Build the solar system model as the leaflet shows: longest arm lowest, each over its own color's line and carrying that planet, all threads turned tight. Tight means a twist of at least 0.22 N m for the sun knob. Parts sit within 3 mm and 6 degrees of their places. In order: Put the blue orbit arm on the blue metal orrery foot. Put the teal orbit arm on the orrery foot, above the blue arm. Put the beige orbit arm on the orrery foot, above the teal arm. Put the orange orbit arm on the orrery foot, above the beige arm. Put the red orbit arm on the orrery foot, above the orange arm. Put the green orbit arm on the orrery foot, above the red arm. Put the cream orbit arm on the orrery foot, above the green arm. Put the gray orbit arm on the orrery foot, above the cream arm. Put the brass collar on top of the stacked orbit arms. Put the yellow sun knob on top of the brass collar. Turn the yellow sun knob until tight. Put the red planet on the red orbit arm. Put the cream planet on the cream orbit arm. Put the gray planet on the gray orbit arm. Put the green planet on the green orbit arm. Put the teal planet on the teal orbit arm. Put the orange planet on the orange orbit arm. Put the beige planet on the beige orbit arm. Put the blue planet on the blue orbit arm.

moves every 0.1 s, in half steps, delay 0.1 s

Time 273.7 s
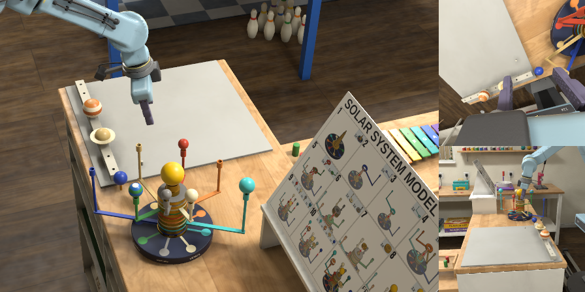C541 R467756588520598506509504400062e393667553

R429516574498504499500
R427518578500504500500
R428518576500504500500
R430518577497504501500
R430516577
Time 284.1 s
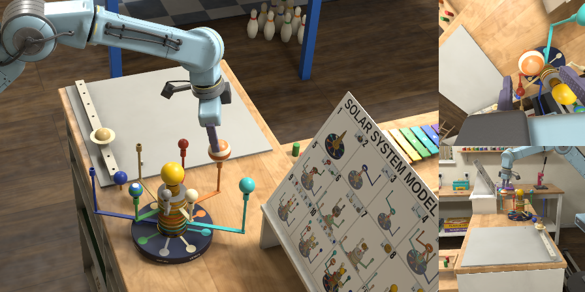C541 R506745559521598504498505400072e416680544

R425538556497516501500
R422544559498516499500
R422546559500516500500
R423544560499516502500
R422544559499518502500
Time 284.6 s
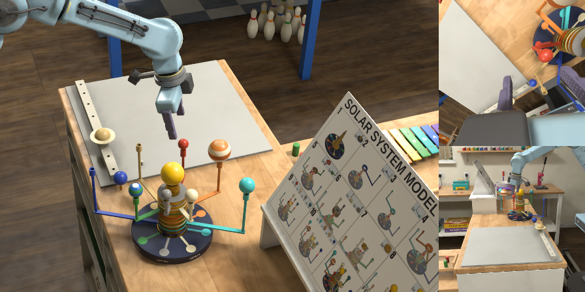C541 R487752573521598500484503401072e403672553

R422544559497518501500
R422544559497516501500
R423544560500516500500
R422544559500516500500
R423544560497516501500
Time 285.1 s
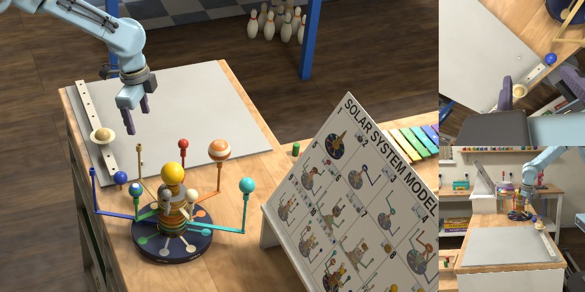C541 R464766591519598496467503406072e392671564

R421546561497516501500
R424544558499516502500
R434544549500514500500
R458548534500510500500
R479540518
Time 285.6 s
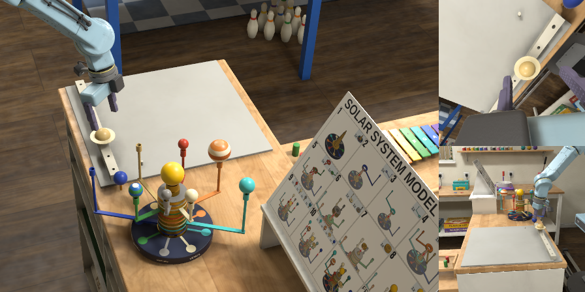C541 R445777605518598492454501411072e383674578

R492520506499502502500
hold
hold
hold
hold
R503516497
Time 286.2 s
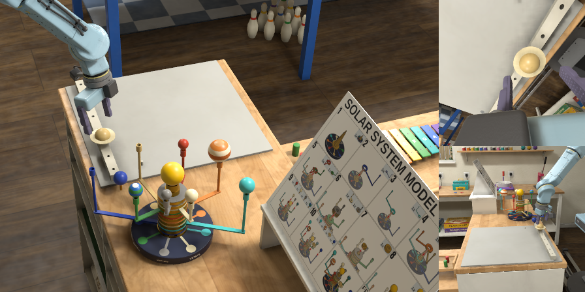C541 R440783608517598491451501413072e383677581

R508534494
R508542494
R506536496501500498500
R504528495
R502520494
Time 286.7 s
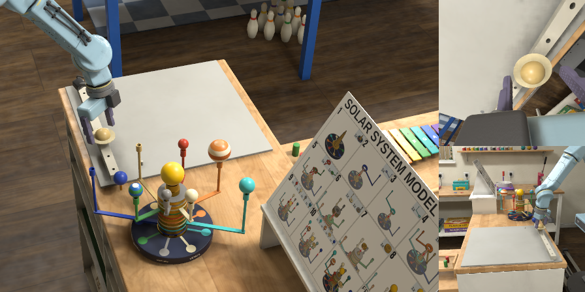C541 R442791607517598491451501413072e386681584

R499512496
hold
R500500500
hold
hold
R500500500500500500460
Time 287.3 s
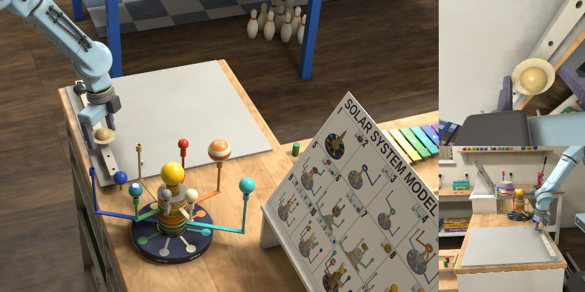C541 R442794606518598491451501413072e387682585

R500500500500500500460
R500500500500500500460
R500500500500500500490
R500500500500500500490
R500500500500500500490
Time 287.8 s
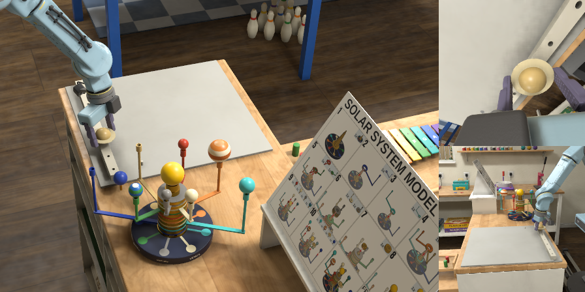C541 R442794606518598491451501413060e387682585

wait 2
R502488501
R502466501
R505448493
R512438483
R526436463
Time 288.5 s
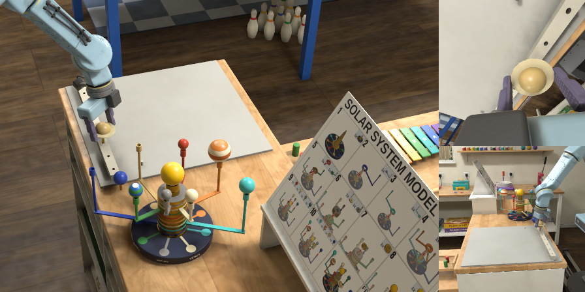C541 R443788606518598491451501413060e385679582

R540436442
R547434428502500501500
R548434424
R548436426
R550436426501500498500
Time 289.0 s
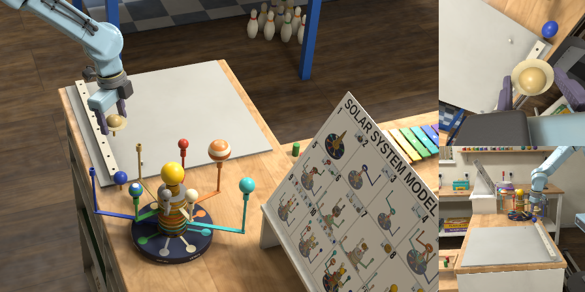C541 R453770590517598493451502413060e386669567

R550436425
R550434425
R543452435
R533480450
R522498469
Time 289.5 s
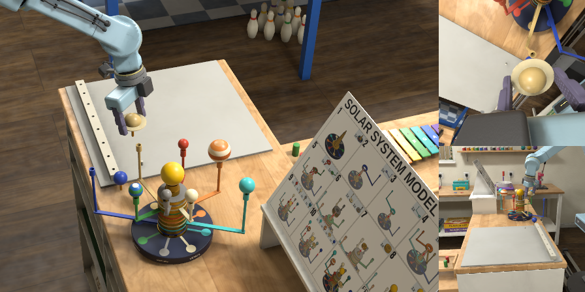C541 R466753571518598493451503413060e388665554

R508502488
hold
R500500500
hold
hold
R500508500499500497500
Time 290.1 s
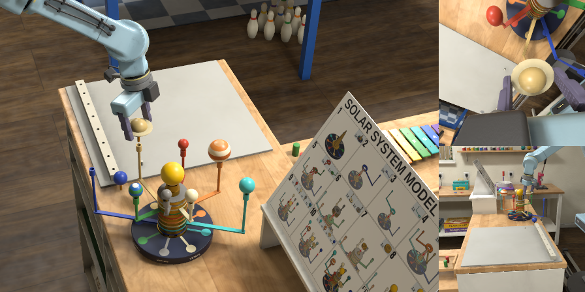C541 R469753567519598493451503413060e390665553

R500518500498500495500
R498522499
R500520500
R500520500
R500518500
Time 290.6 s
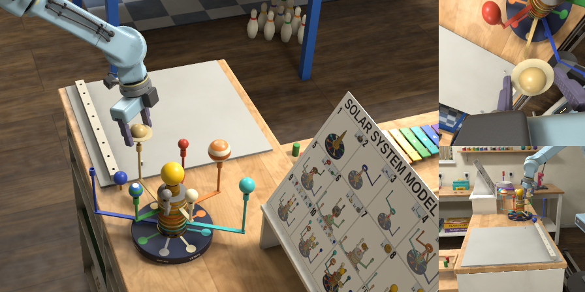C541 R469758567521597492451503413060e390666554

hold
hold
R500500500
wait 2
R502502501500500500510
R501502503500500500503
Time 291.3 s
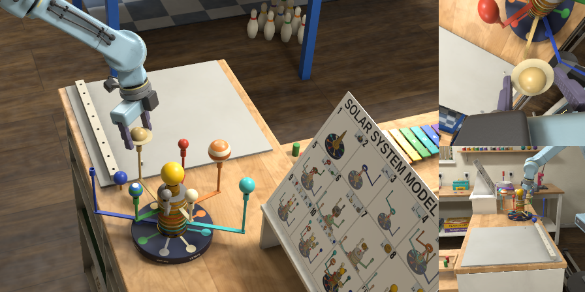C541 R469759567521597492451503413060e391666555

hold
hold
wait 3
R500500500500500500509
hold
hold
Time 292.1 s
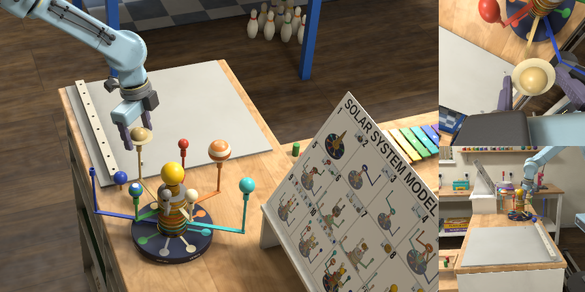C541 R469760567521597492451503413064e391667555

hold
R501496503
R502490505
R502474505
R501452503
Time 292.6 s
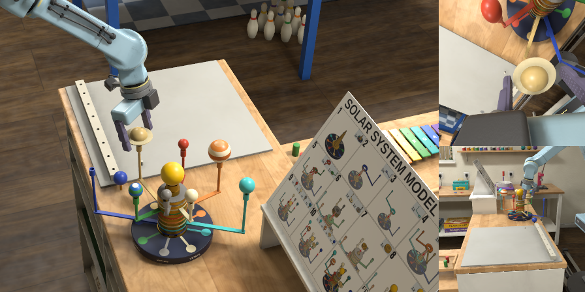C541 R469759567521597492451503413072e391667555

R487452506499510497500
R459478513494526492500
R439514521490536488500
R436548519488538487500
R448574513488534492500
